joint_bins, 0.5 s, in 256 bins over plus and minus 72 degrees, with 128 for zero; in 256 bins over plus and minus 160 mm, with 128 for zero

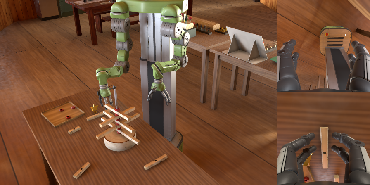R joints -5 -11 24 98 124 143 67, 416 -168 61, 0 0 -100, 48 88 0, 39, tips 19 -28 146, 18 27 147, -18 27 146, -18 -27 147. L joints -8 -52 41 118 128 137 -133, 252 172 90, 0 0 -100, 0 -100 0, 126, tips 18 74 147, 18 -74 147, -18 -74 147, -18 74 147. Torso joints 734. Base. Camera 1846 910 1131, -76 -43 -48, -46 89 -6

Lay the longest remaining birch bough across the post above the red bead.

128 130 123 128 133 121 133 79 128 128 128 128 128 128 128 128 128 128 128 128 128 128 128 128 128 128 128 255 128 128 128 128 128 128 128 128 128 128 128 128 128 128 128 128
